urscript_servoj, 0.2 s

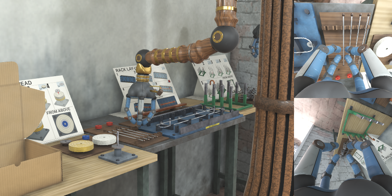R joints 9 -10 7 127 1 -98 -4, 502 -376 1128, 31 -10 -95, 93 -19 32, 44, tips 0 -32 179, 31 0 178, 0 31 178, -31 0 178. L joints -22 -17 41 95 5 -81 -46, 364 481 879, -3 12 -99, -89 45 8, 24, tips 0 22 179, 22 0 179, 0 -22 179, -22 0 179. Torso joints 718. Base. Camera -1326 1398 1353, 85 -48 -19, -49 -87 0
servoj([0.1638, -0.1795, 0.1297, 2.2142, 0.0145, -1.7044, -0.0737]) # right
rq_move(198) # right
set_thumb([0.000, -0.032, 0.179]) # right
set_index([0.031, 0.000, 0.178]) # right
set_middle([0.000, 0.031, 0.178]) # right
set_ring([-0.031, 0.000, 0.178]) # right
servoj([-0.3805, -0.3050, 0.7161, 1.6576, 0.0813, -1.4129, -0.7996]) # left
rq_move(223) # left
set_thumb([0.000, 0.022, 0.179]) # left
set_index([0.022, 0.000, 0.179]) # left
set_middle([0.000, -0.022, 0.179]) # left
set_ring([-0.022, 0.000, 0.179]) # left
set_torso([0.718])
set_base([0.000, 0.000, 0.0000])

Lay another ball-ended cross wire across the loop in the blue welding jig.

servoj([0.1641, -0.1808, 0.1299, 2.2154, 0.0147, -1.7040, -0.0739]) # right
set_thumb([0.000, -0.033, 0.178]) # right
set_index([0.032, 0.000, 0.179]) # right
set_middle([0.000, 0.032, 0.179]) # right
set_ring([-0.031, 0.000, 0.179]) # right
servoj([-0.3857, -0.2871, 0.7287, 1.6170, 0.0530, -1.4015, -0.8049]) # left
set_middle([0.000, -0.023, 0.179]) # left
set_base([0.000, 0.000, -0.0002])
